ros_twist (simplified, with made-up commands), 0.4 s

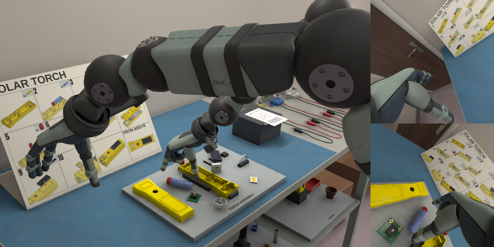R 586 -156 60, 1 1 -100, 100 4 1, 53, tips 13 -6 105, 12 83 106, 6 37 62, -9 34 55. L 633 203 242, 0 0 -100, -100 0 0, 81, tips 13 10 103, 18 -89 104, 3 -89 105, -11 -90 102. Base. Camera 258 658 602, 33 -84 -43, -93 -38 3

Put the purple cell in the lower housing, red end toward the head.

right_twist: {linear: {x: 0.000, y: -0.001, z: -0.009}, angular: {x: -0.01, y: 0.00, z: 0.00}}
right_gripper: {position: 0.053}
right_thumb: {thumb_x: 0.000, thumb_y: 0.000, thumb_z: 0.000}
right_index: {index_x: 0.000, index_y: 0.000, index_z: 0.000}
right_middle: {middle_x: 0.000, middle_y: 0.000, middle_z: 0.000}
right_ring: {ring_x: 0.000, ring_y: 0.000, ring_z: 0.000}
left_twist: {linear: {x: 0.000, y: 0.000, z: 0.000}, angular: {x: 0.00, y: 0.00, z: 0.00}}
left_gripper: {position: 0.081}
left_thumb: {thumb_x: 0.000, thumb_y: 0.000, thumb_z: 0.000}
left_index: {index_x: 0.000, index_y: 0.000, index_z: 0.000}
left_middle: {middle_x: 0.000, middle_y: 0.000, middle_z: 0.000}
left_ring: {ring_x: 0.000, ring_y: 0.000, ring_z: 0.000}
cmd_vel: {linear: {x: 0.000, y: 0.000}, angular: {z: 0.000}}
